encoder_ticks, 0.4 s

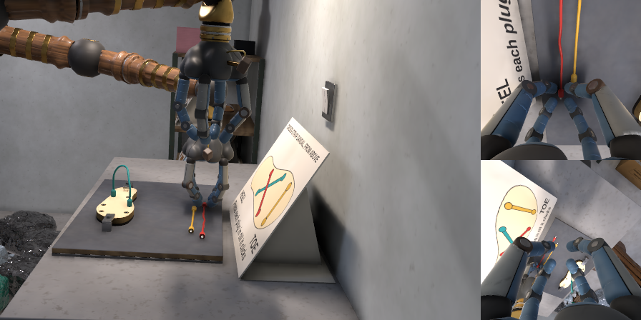R joints 24 96 -83 54 90 -99 -134, 885 -210 271, 0 0 -100, -97 26 0, 38, tips 0 -29 179, 29 0 179, 0 28 179, -28 0 179. L joints 11 81 -89 48 83 -85 82, 882 70 45, 0 0 -100, -71 -71 0, 28, tips 0 24 179, 23 0 179, 0 -24 179, -24 0 179. Torso joints 324. Camera 886 -1251 468, 6 97 -23, 100 -4 7
2318,3139,1106,2662,3076,924,519,38,0,-29,179,29,0,179,0,28,179,-28,0,179,2173,2975,1032,2591,2993,1086,2981,28,0,24,179,23,0,179,0,-24,179,-24,0,179,324

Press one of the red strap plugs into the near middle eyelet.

2317,3139,1106,2660,3076,924,518,38,0,-29,179,29,0,179,0,29,179,-29,0,179,2172,2965,1032,2586,2987,1094,2978,29,0,24,179,23,0,179,0,-24,179,-24,0,179,324
